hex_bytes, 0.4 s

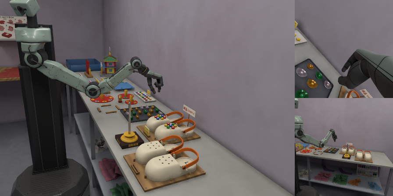R 85 479 1555, 24 96 -11, 85 -16 51, 8, tips 20 37 149, 21 76 150, 8 53 90, -13 48 80. Base. Camera 667, 1 33 95, 100 -4 0

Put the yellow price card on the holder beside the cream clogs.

85D7BE9A4800800800ECE800800800800800800800800800800800800800800800
